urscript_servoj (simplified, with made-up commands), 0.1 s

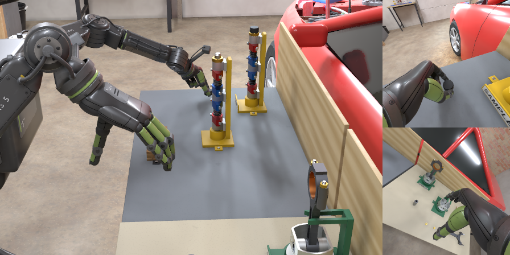R joints 129 81 -84 99 92 -98 18, 399 -446 379, 0 0 -100, 100 0 0, 96, tips 15 -12 123, 21 106 124, 4 106 125, -13 107 122, -28 104 102. L joints 86 63 -112 64 49 -50 128, 579 623 34, 49 0 -87, 0 -100 0, 13, tips 15 -26 124, 15 -64 125, 6 -44 68, -10 -40 60, -21 -40 55. Torso joints 330. Base. Camera 486 -1194 816, 1 89 -46, 100 -2 -2
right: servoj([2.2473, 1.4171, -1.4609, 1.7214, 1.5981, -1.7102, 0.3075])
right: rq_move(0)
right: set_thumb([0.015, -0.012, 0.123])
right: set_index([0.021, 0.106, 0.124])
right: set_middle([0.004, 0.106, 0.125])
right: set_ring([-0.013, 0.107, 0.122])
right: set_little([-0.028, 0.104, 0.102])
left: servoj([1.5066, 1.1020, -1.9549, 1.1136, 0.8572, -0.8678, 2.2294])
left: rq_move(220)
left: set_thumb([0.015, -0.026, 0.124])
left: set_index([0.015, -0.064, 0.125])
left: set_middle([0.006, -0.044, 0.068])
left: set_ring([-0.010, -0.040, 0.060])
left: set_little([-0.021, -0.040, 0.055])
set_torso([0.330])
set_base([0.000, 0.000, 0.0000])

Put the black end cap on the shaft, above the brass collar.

right: servoj([2.2448, 1.4214, -1.4623, 1.7266, 1.5978, -1.7061, 0.3082])
left: servoj([1.5958, 1.1703, -1.9215, 1.2549, 0.8762, -0.9435, 2.1368])
left: rq_move(254)
left: set_thumb([0.017, -0.045, 0.119])
left: set_index([0.018, -0.048, 0.120])
left: set_middle([0.006, -0.044, 0.065])
left: set_ring([-0.010, -0.041, 0.059])
left: set_little([-0.021, -0.040, 0.053])
set_torso([0.332])
set_base([0.000, 0.000, -0.0001])
